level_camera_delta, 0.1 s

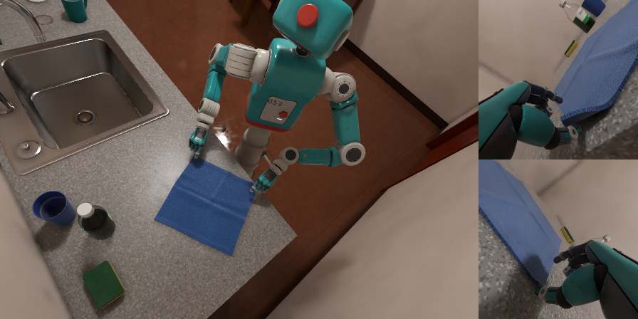R 23 759 448, -10 90 -42, -20 -43 -88, 21, tips 10 9 82, 10 52 83, 4 29 49, -6 27 44, -14 26 39. L 226 761 336, -33 88 -35, 59 48 65, 21, tips 10 -10 82, 10 -52 83, 4 -29 49, -7 -27 43, -14 -25 39. Camera 787, 19 85 50, 98 -22 0

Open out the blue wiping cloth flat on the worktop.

R479477510500493500502t500499500i500501500m500499499r500500500l500500500 L514476501500500500502t500501500i500500500m500500500r500500500l500500500
